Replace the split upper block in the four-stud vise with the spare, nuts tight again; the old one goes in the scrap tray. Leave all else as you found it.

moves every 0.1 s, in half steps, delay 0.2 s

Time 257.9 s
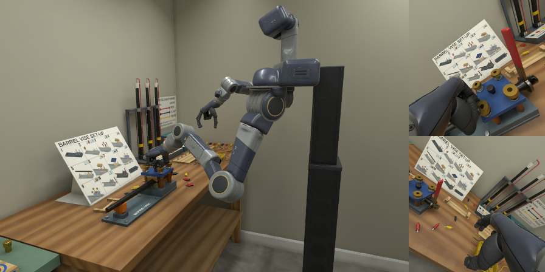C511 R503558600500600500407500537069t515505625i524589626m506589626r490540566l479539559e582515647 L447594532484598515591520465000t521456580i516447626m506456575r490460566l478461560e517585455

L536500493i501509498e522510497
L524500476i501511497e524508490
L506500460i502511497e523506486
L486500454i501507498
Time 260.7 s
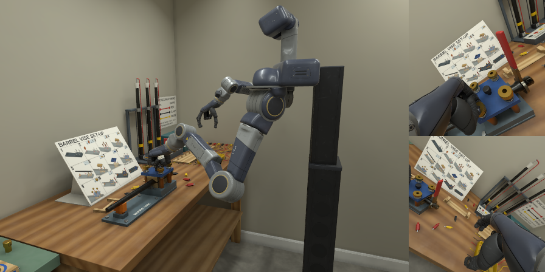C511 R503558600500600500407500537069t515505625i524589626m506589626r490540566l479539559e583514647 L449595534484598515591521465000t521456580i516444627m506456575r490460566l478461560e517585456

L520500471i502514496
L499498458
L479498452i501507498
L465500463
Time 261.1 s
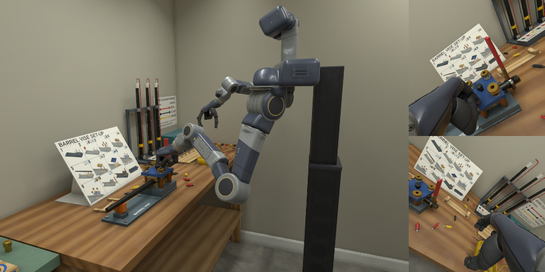C511 R504558601500600500407500537069t515505625i524589626m506589626r490540566l479539559e583514647 L456595535484597516591521464000t521456580i517448625m506456575r490460566l478461560e523588456

L458502480i500499501
L458500492
L464498499i499495502
L462498506i499494502e465480494
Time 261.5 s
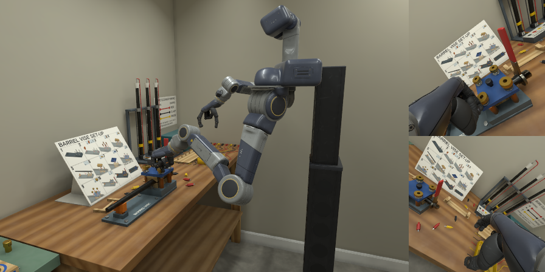C511 R504557600500600501407500537069t515505625i524589626m506589626r490540566l479539559e582514647 L451594527484597516591520465000t521456580i519464619m506456575r490460566l478461560e523587454

L456496514t500499500i499495502e453474498
L450494516i499494503
L448494516i499495503
L451494524i499497501
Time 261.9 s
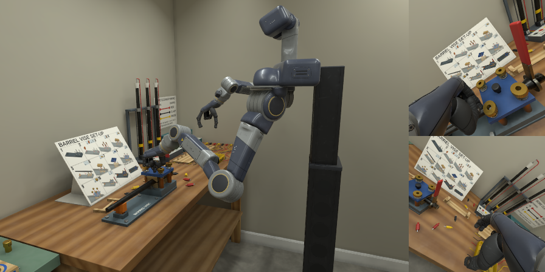C511 R503558600500600500407500537069t515505625i524589626m506589626r490540566l479539559e582515647 L443595528484598515591520465000t521456580i519459621m506456575r490460566l478461560e515583453

L454494535
L467496534
Li500498501
L503498510i500498501
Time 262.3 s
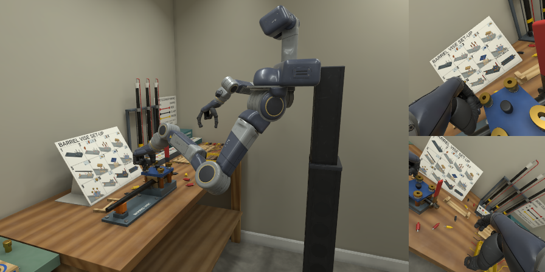C511 R504557600500600500407500537069t515505625i524589626m506589626r490540566l479539559e583514647 L430594534484598515592520465000t521456580i518456623m506456575r490460566l478461560e505577457

Li500497501
hold
L509500508i499499500
L515500522
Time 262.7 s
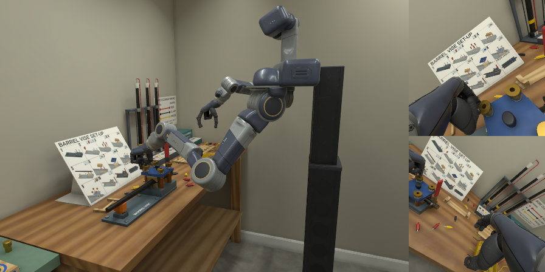C511 R503558600500600500407500537069t515505625i524589626m506589626r490540566l479539559e583514647 L428594537484598515591520465000t521456580i517452625m506456575r490460566l478461560e503576459

L528500529
L539502525i500501500e504506505
L545502511i501505499
L544500493i501505499
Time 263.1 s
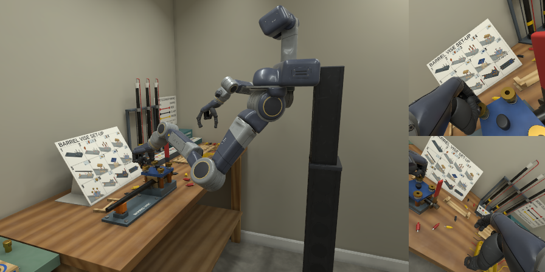C511 R503558600500600500407500537069t515505625i524589626m506589626r490540566l479539559e583514647 L430593541484597516591521465000t521456580i516447626m506456575r490460566l478461560e503576461

L530500476i501509497
L510500463i501509497
L489502459
L477502465i500501500
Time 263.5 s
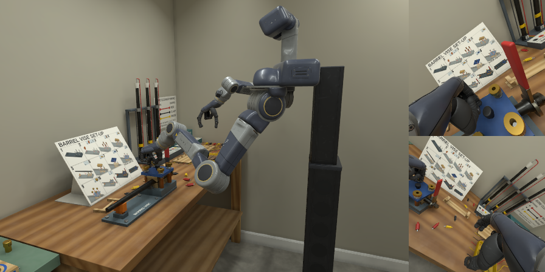C511 R504557601500600500407500537069t515505625i524589626m506589626r490540566l479539559e583515647 L438593542484597516591521464000t521456580i517450625m506456575r490460566l478461560e506579460

L466500477i499497501
L459500490i499494502
L466500506i498489504
L479502526i498490504
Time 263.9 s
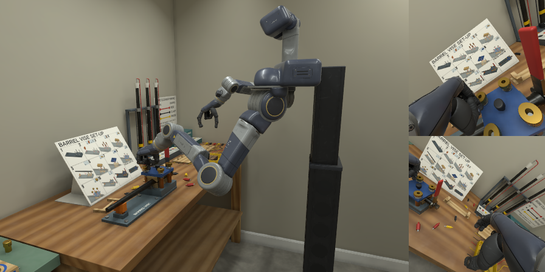C511 R504557600500600500407500537069t515505625i524589626m506589626r490540566l479539559e583515647 L434594535484598515591520465000t521457581i519462620m506456575r490460566l478461560e507579457

L498500534i498491504
L518498536i498493502e490494514
L534498529
L543498516i500501500
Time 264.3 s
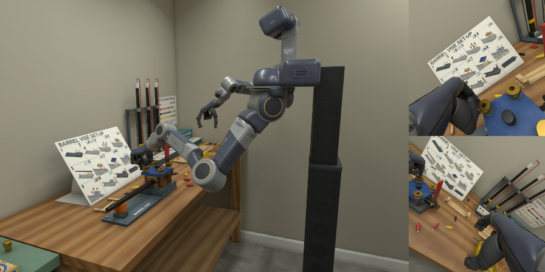C511 R503558600500600500407500537069t515505625i524589626m506589626r490540566l479539559e582515647 L428594538484598515591520465000t521456580i517450625m506456575r490460566l478461560e503576459

L543500503i500504499
L535500485i500504499
L522500470i501507498
L501500458i501507498
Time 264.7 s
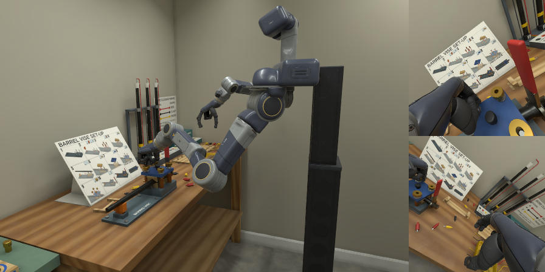C511 R503558601500600500407500537069t515505625i524589626m506589626r490540566l479539559e583514647 L434594543484597516591521465000t521456580i516443627m506456575r490460566l478461560e504578461

L479500454i501507498
L465500461i500502500
L457502476i499498501
L459502496i499496502
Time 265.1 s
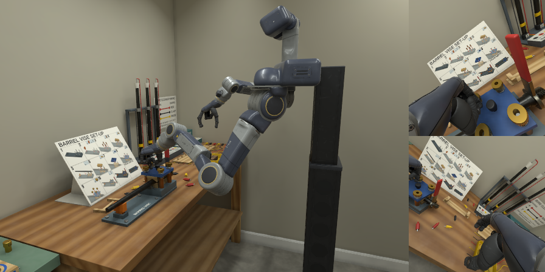C511 R504557600500600500407500537069t515505625i524589626m506589626r490540566l479539559e583514647 L437594538484597516591521464000t521456580i518457622m506456575r490460566l478461560e508580458

L470502518e473482508
L488500529i499497501e477484514
L509498535i499496501
L528498535i499496501
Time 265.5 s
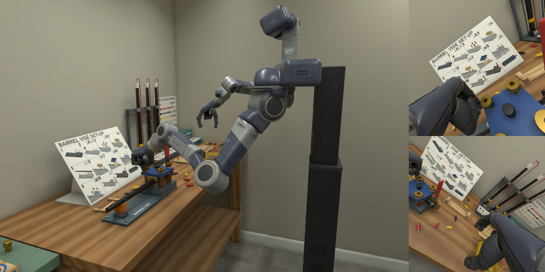C511 R503558599500600501407500537069t515505625i524589626m506589626r490540566l479539559e582515647 L429594535484598515592520465000t521456580i518457623m506456575r490460566l478461560e504576458

L540500527
L544500513
L541500496i501509498
L531500478i502513496
